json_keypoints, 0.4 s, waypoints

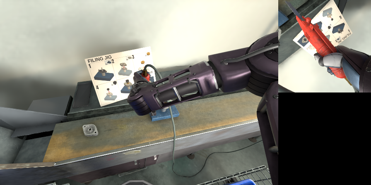R 506 127 285, 95 -31 -8, 26 90 -34, 0, tips 47 50 81, 21 41 96, 6 21 71, -5 22 73, -16 23 70. Base. Head 22 45. Camera 128 29 578, 66 26 -71, 37 -93 0
{"arm": {"points": [392.2, 163.6, 293.9, 503.5, 117.9, 288.1, 508.7, 136.0, 281.2], "thumb": [47.0, 49.5, 80.7], "index": [20.6, 41.2, 96.4], "middle": [5.8, 20.6, 70.7], "ring": [-5.1, 22.1, 72.9], "little": [-15.7, 22.7, 69.8]}, "base": [0.0, 0.0, 0.000], "head": [0.376, 0.787]}

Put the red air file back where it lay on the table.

{"arm": {"points": [376.3, 173.8, 312.3, 467.2, 116.3, 258.4, 473.6, 134.5, 253.3], "thumb": [39.3, 64.0, 69.0], "index": [17.8, 35.7, 93.6], "middle": [5.6, 20.6, 64.7], "ring": [-4.6, 20.7, 69.8], "little": [-13.8, 19.3, 61.5]}, "base": [0.2, 0.0, 0.000], "head": [0.375, 0.787]}
